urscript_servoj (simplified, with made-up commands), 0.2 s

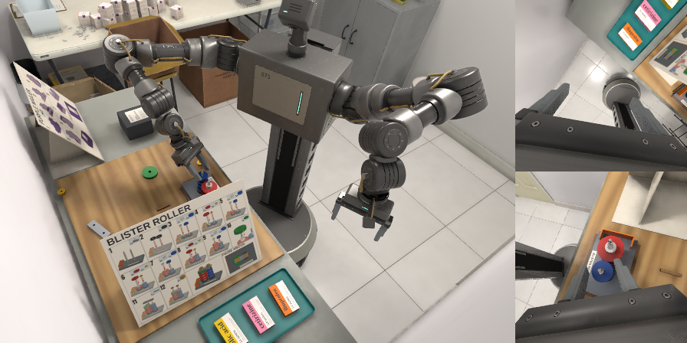R joints 101 45 -111 126 -41 7 -103, 424 -131 125, -4 57 -82, 100 7 0, 47. L joints -29 140 31 103 -69 39 137, 479 415 315, 0 0 -100, 0 -100 0, 110. Torso joints 734. Base. Camera 1083 397 1090, -60 -28 -75, -50 86 8
right: servoj([1.7591, 0.7869, -1.9407, 2.1957, -0.7087, 0.1252, -1.8031])
right: rq_move(147)
left: servoj([-0.5109, 2.4470, 0.5480, 1.8017, -1.2094, 0.6735, 2.3947])
left: rq_move(0)
set_torso([0.734])
set_base([0.000, 0.000, 0.0000])

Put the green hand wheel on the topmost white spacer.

right: servoj([1.8238, 0.8017, -1.9069, 2.2155, -0.7429, 0.1843, -1.7508])
right: rq_move(86)
set_base([0.000, 0.000, -0.0001])
